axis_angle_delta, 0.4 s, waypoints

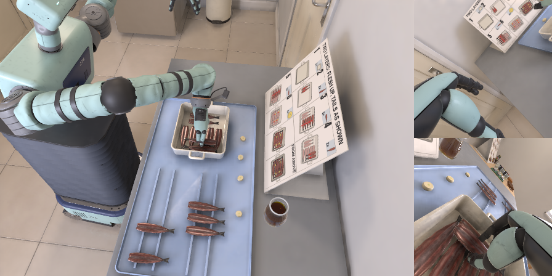R 591 -99 30, 2 -14 -99, 7 -99 14, 12, tips 13 22 104, 13 56 105, 5 36 58. L 434 323 225, 0 0 -100, -100 0 0, 81, tips 13 10 103, 18 -89 104, 3 -90 105. Base. Camera 725 -654 827, -12 58 -81, 98 20 0

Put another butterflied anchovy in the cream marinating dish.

right position: 0.0 0.0 0.0; gripper: 1.3; thumb: 0.0 -0.1 0.0; index: 0.0 0.1 0.0; middle: 0.0 0.0 0.0
left position: 0.0 0.0 0.0
base: 0.0 0.0 0.0
